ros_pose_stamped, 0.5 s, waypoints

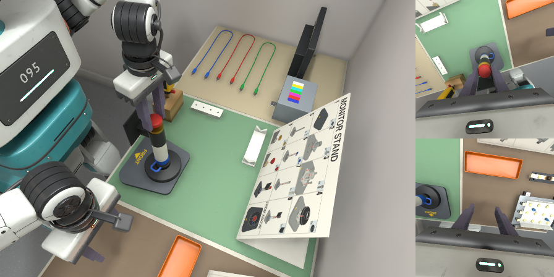R 380 -200 178, 0 0 -100, -8 -100 0, 62. L 362 81 256, 0 0 -100, -23 -97 0, 38. Base. Camera 607 -271 770, -16 55 -82, 94 33 4
right_pose: {position: {x: 0.3801, y: -0.1998, z: 0.1778}, orientation: {x: 0.999, y: -0.038, z: 0.002, w: 0.000}}
right_gripper: {position: 0.0617}
left_pose: {position: {x: 0.3620, y: 0.0808, z: 0.2556}, orientation: {x: 0.993, y: -0.118, z: -0.002, w: 0.001}}
left_gripper: {position: 0.0385}
base: {forward: 0.0000, left: 0.0000, turn_left: 0.000}

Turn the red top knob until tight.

right_pose: {position: {x: 0.3801, y: -0.1996, z: 0.1780}, orientation: {x: 0.999, y: -0.042, z: -0.001, w: 0.000}}
left_pose: {position: {x: 0.3625, y: 0.0804, z: 0.2558}, orientation: {x: 0.790, y: -0.613, z: 0.000, w: 0.001}}
left_gripper: {position: 0.0002}
base: {forward: -0.0004, left: 0.0000, turn_left: 0.000}
